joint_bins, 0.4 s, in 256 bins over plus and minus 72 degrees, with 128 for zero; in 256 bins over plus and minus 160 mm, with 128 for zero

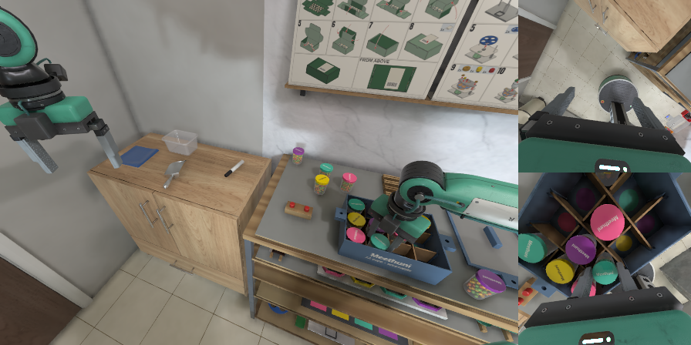R joints 83 83 -90 132 -95 85 -69, 400 -380 83, 0 0 -100, -88 -48 0, 45. L joints 129 55 -107 109 116 -98 53, 501 284 333, 0 0 -100, 0 -100 0, 110. Torso joints 621. Base. Camera 139 -12 573, 76 -10 -64, -14 -99 0

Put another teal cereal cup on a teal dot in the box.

128 128 128 128 128 128 128 140 128 128 128 128 128 128 128 255 128 128 128 128
